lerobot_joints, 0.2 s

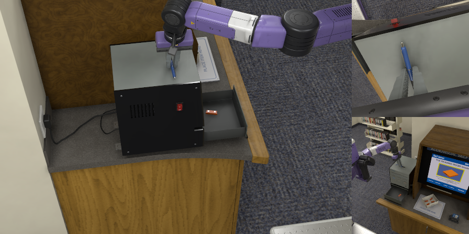R joints -111 92 87 50 78 84 -119, 406 695 1225, 27 4 -96, -1 100 4, 12. Torso joints 616. Camera -905 854 2323, 69 -9 -72, -14 -99 -1
{"j1.pos": -111.4, "j2.pos": 92.3, "j3.pos": 86.6, "j4.pos": 50.1, "j5.pos": 77.6, "j6.pos": 84.5, "j7.pos": -118.5, "grip.pos": 11, "t1.pos": 615.9}

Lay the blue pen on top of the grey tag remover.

{"j1.pos": -111.4, "j2.pos": 92.3, "j3.pos": 86.6, "j4.pos": 50.1, "j5.pos": 77.6, "j6.pos": 84.5, "j7.pos": -118.6, "grip.pos": 21, "t1.pos": 615.9}
